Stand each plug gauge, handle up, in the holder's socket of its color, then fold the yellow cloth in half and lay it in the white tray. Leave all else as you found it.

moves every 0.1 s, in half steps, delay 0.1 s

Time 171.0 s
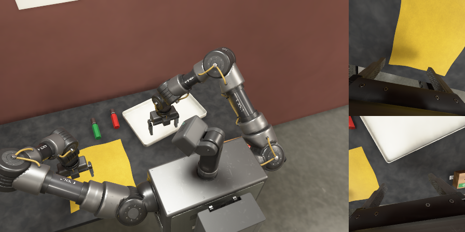C551 R495809473500600500592500538110e545698467 L405820414500600500592500538110e385715367

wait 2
L498500501500502500500
L496500502503504501500
L492500502504508500500
L489498501507512501500e497502477
L486498503510516502500e498502474
L484498504513520502500e498502470
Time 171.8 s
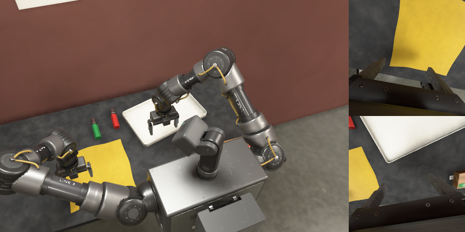C551 R495809473500600500592500538110e545698467 L404820414500600503594499533110e385716365

L481498508513522502500e493508465
L479500507515524503500e493514461
L477500508516528505500e493516456
L475500509517532507500e494518454
L473500509519534510500e495522451
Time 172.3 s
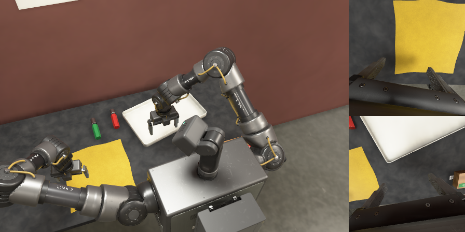C551 R495809473500600500592500538110e545698467 L399819416499599515599499514110e383718356

L474502511522536511500e494530449
L475504513523540513500e494534449
L474506516522542516500e494536449
L474506516522542520500e495542451
L478506518522542525500e494548449
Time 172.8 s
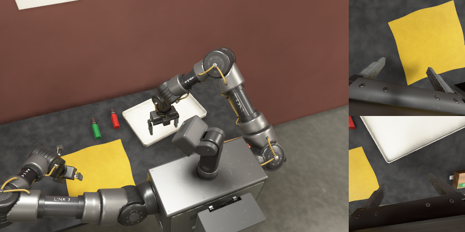C551 R495809473500600500592500538110e545698467 L392820419497594533598510481110e382725343

L482508521523546526500e495556455
L483512524522546529500e495560460
L486512530521546532500e495566464
L490512532521546536500e497568468
L494512537520548539500e498570474
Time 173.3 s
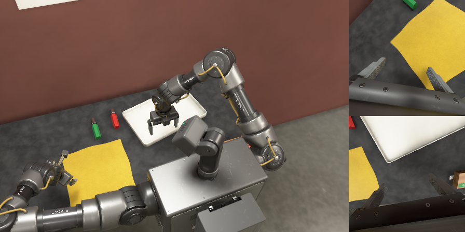C551 R495809473500600500592500538110e545698467 L387823424492585552579537451110e381739332

L499512541520546542500e497570486
L504512547516546544500e496574497
L510512549515544546500e496574502
L514512552513542547500e498574510
L518508556513542550500e498568517
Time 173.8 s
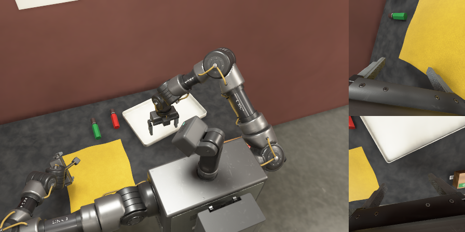C551 R495809473500600500592500538110e545698467 L387826435488573568535567434110e380758329

L524504567513544554500e499570532
L530506566511544555500e500568534
L533502562509540552500e502558538
L535500563507538553500e503558544
L538494564506536554500e502550551
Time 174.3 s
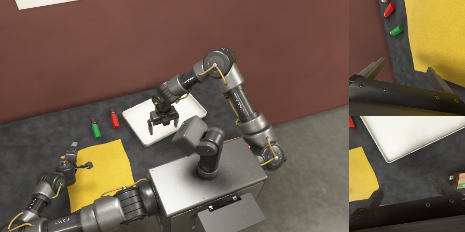C551 R495809473500600500592500538110e545698467 L393828450486560579479576438110e380774336

L541492562504534554500e501542554
L544490563503534553500e503538557
L545488560504532550500e505536556
L543486556504530550500e505528556
L545486551501528549500e505524556
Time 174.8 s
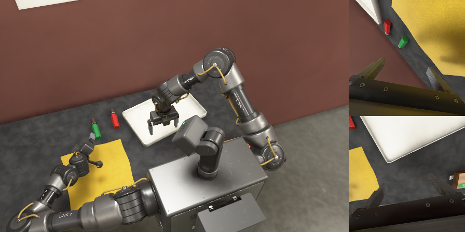C551 R495809473500600500592500538110e545698467 L403826466485551585431556454110e380785350

L543484547502526546500e506518555
L542484546501524545500e506514554
L537484541502522542500e505510549
L536484535500520538500e505506545
L534484530500518534500e505504540
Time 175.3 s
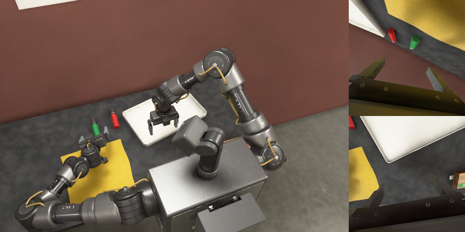C551 R495809473500600500592500538110e545698467 L413822478485544588406522473110e381790364

L530484527500516530500e506502537
L525488523501514527500e506500533
L521490518500510522500
L517492516500508518500
L513492511500506513500
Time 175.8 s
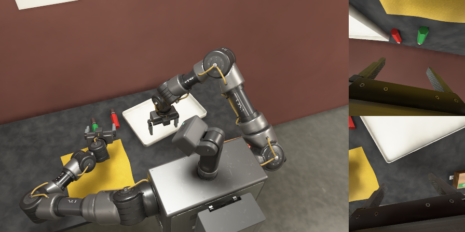C551 R495809473500600500592500538110e545698467 L420819485486541590401497486110e383790372

L508494507500504509500
hold
hold
hold
L503504514495498498460
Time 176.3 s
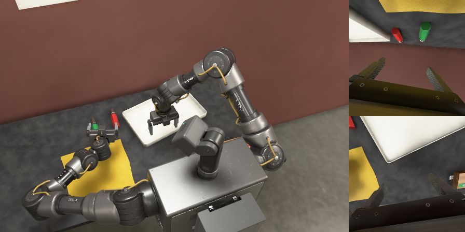C551 R495809473500600500592500538110e545698467 L422818487486540590401490489110e383791375

L509510534491494496460
L516522564482490491460
L520536586473484487464
L522546599466478482500
L523558596463474481500
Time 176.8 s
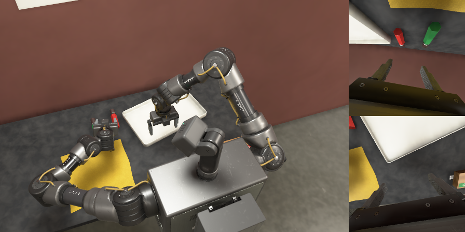C551 R495809473500600500592500538110e545698467 L424822498483551585402495483070e388790392

L520564577468478485500e580494623
L516566557475484491500
L509552534486492496500
L505536518495496498500
L499518507
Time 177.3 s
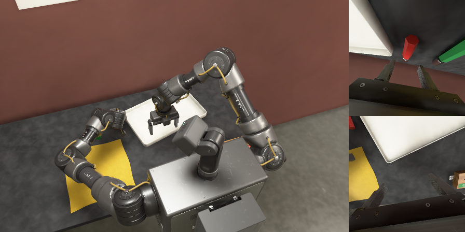C551 R495809473500600500592500538110e545698467 L429837516478571567405500468060e404789418

hold
hold
hold
L501510497
L501524497
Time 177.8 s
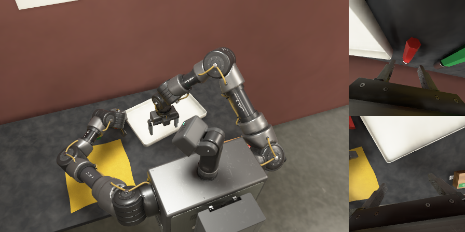C551 R495809473500600500592500538110e545698467 L429839517477571567405500468060e405790419

L502536499
L500540500
L500534500
L500522500
hold
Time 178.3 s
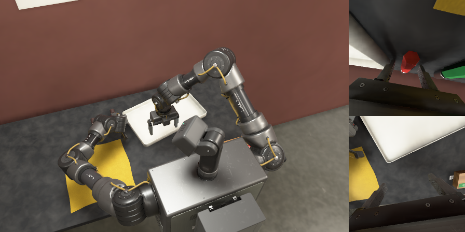C551 R495809473500600500592500538110e545698467 L429847517477571567405500468060e406794417

L502502499
hold
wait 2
L500500500500500500460
L500500500500500500460
L500500500500500500460
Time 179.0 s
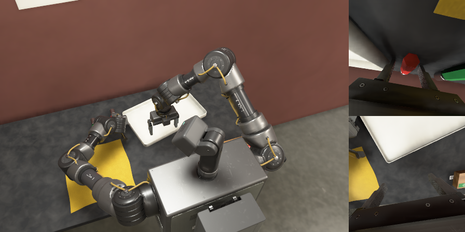C551 R495809473500600500592500538110e545698467 L429848517477571567405500468060e406794417

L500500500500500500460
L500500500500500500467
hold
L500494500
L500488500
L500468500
